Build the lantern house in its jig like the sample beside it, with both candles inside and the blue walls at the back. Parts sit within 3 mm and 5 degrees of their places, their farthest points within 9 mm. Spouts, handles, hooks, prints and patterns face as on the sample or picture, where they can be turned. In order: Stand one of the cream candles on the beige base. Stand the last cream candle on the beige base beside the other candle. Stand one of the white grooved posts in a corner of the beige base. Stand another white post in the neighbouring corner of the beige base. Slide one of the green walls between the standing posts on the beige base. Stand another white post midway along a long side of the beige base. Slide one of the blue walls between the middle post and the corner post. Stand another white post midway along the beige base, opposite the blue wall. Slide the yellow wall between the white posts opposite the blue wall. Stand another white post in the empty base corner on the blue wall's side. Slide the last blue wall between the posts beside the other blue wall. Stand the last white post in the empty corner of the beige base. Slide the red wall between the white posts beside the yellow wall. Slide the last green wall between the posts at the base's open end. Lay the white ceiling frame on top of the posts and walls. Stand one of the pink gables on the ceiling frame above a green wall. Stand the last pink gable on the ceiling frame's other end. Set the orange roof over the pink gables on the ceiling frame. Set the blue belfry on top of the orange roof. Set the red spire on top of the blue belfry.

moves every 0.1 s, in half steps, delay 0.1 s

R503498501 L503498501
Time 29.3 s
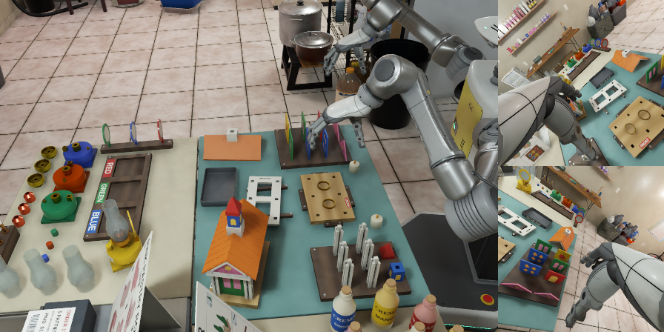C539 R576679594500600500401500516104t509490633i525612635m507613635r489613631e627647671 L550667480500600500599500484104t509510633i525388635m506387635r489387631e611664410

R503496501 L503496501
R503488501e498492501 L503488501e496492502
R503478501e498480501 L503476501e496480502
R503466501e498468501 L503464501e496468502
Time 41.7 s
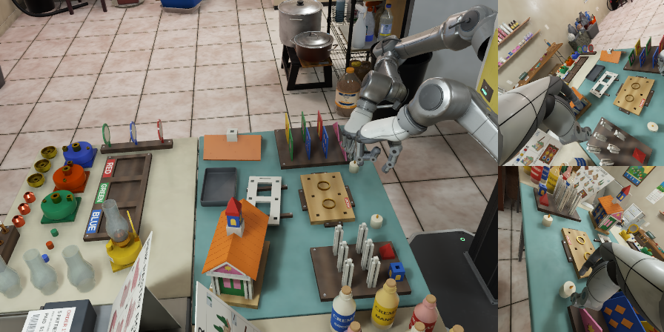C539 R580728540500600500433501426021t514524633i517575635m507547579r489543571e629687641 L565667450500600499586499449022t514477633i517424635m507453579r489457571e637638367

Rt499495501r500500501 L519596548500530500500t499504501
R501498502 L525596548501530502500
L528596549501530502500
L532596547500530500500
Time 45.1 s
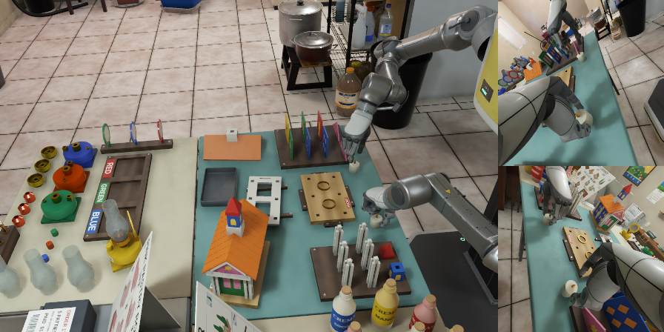C539 R579728541500600500433500426026t514522634i517580636m507547580r489543571e629688641 L584739477500600500539500408019t514475634i517427635m507453580r489457572e641685381

Lt501492499i501505499m500500498r500500499
L503496501t501486497i501511497m500500496r500500497
L501488502t501491498i501507498
L497478503t500492498i500509498m500500497r500500497
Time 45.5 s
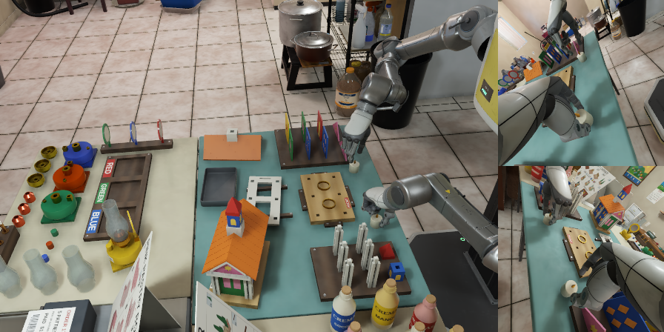C539 R579728540500600500433500426026t514522634i517580636m507547580r489543571e629688641 L584738477500600500539500408015t515472634i517428635m507453577r489456569e641684381

L481468512t500492499i501509498m500500497r500500497
L463464525t500491498m500500497r500500497
L441466539t500490498m500500497r500500497
L425470548t500489498i501510498m500500497r500499497
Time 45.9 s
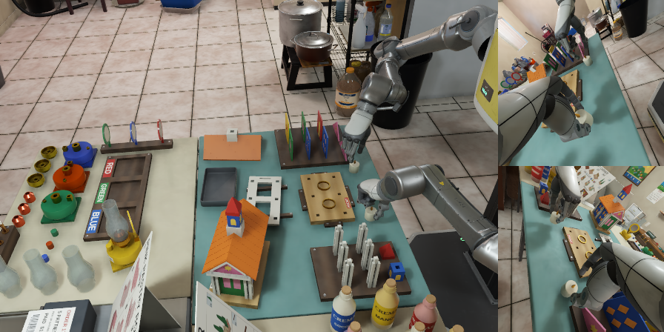C539 R579728540500600501433501426026t514522634i517580636m507547580r489543571e629688641 L577731482500600500539500408015t515472634i517428635m507453573r489456565e632683384

L418476551t500488497i501511497m500500497r500499497
L418482551t501487497i502513497m500500497r500499497
L425490548t501485497i502515496m500500497
L434494544t501484496i502516495m500499498r500499498
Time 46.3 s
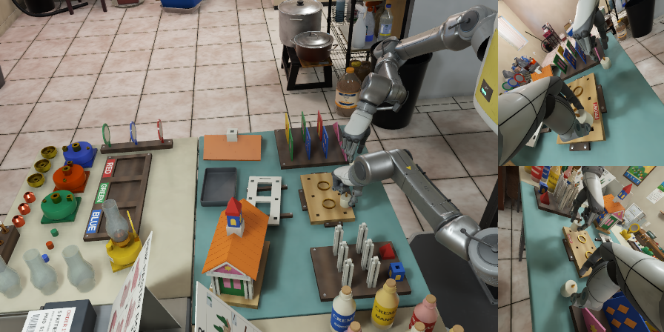C539 R579728541500600501433501426026t514522634i517580636m507547580r489543571e629688641 L557728494501600500538500408015t515471634i517428635m507453569r489455562e616682397

L455504531t501484496m500499498
L473510518t501484495r500498499
L490516507t501484496
L498516501t501484496
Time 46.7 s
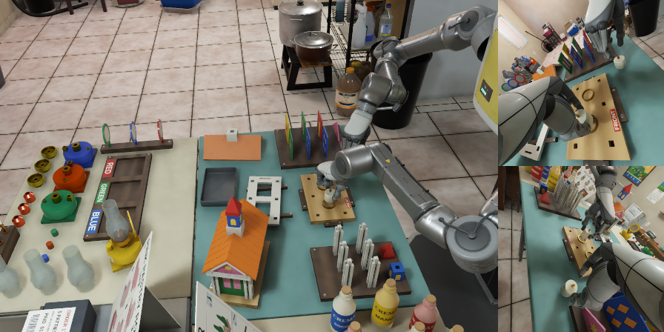C539 R579728541500600500433500426026t514522634i517580636m507547580r489543571e629688641 L552731498500600500539500408015t515471634i516429635m507452568r489453560e611682403

L504512498t500484496
Lt500483496
L502498499t500483496
Lt500483496
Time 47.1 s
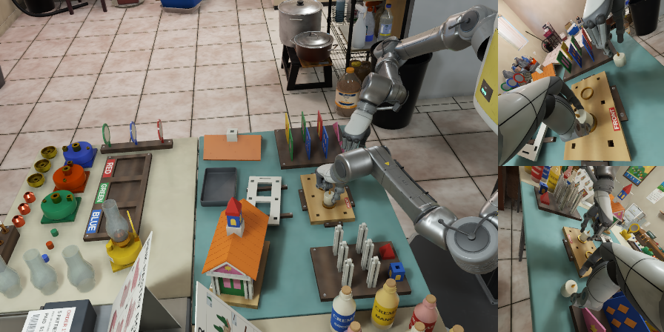C539 R579728541500600500433500426026t514522634i517580636m507547580r489543571e629688641 L552732498500600500539500408015t515471634i516429635m507452568r489453560e612683403

Lt500483496
L503500497t500483496
L503504497503498501500t500483495
L504506498t500483495
L504506498500500500500t500483495
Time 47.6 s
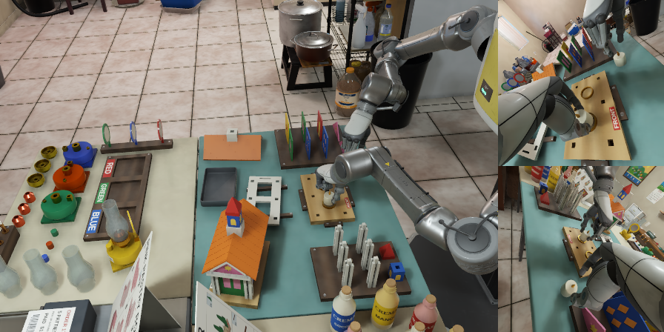C539 R579728541500600500433500426026t514522634i517580636m507547580r489543571e629688641 L552732497500600501539501408015t515471634i516429635m507452568r489453560e613684403

L502506499t500484496
L502508499t500484496
L502508499t500484496
L502506499t500483496
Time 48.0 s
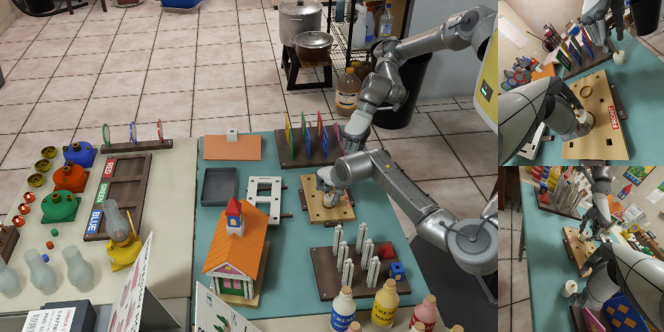C539 R579728541500600500433500426026t514522634i517580636m507547580r489543571e629688641 L552734497500600501539501408015t515471634i516429635m507452568r489453560e613685403

L502504499t500483496
Lt500484496
Lt500484496
Lt500484496
R501500497 Lt500484496
R501508497 Lt500483496
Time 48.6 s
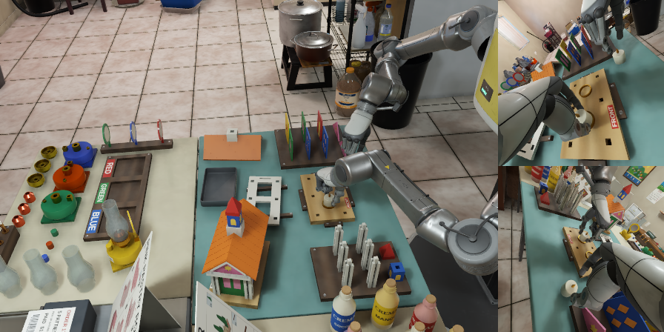C539 R579728540500600500433500426026t514522634i517580636m507547580r489543571e629688641 L552735497500600501539501408015t515471634i516429635m507452568r489453560e613685403

R503520497t500502500i499498500 Lt499483496
R504532498t501505500i500495500 Lt499484496
R502538499i500495500 Lt499484496
R502536499t501504500i500494500 Lt499483495
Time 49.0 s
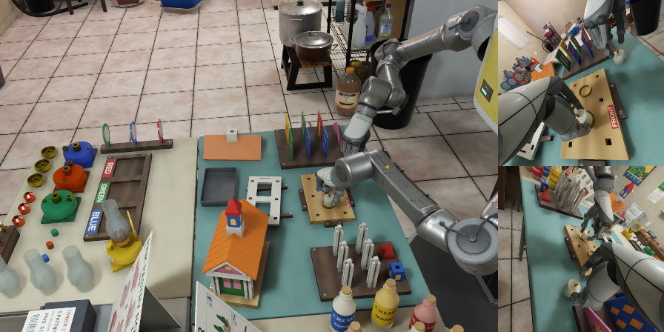C539 R580733540500600500433501426021t514525634i516577636m507547580r489543571e631691639 L552735497500600501539501408015t515471634i516429635m507452568r489453560e613685403

R502528499t501503501i500494500 Lt499483495
R502514499t501503501i500494500 Lt499483496
Rt500502499i500496499 Lt499484496
Rt501509497i501491497m500500497r500500498 Lt499484496
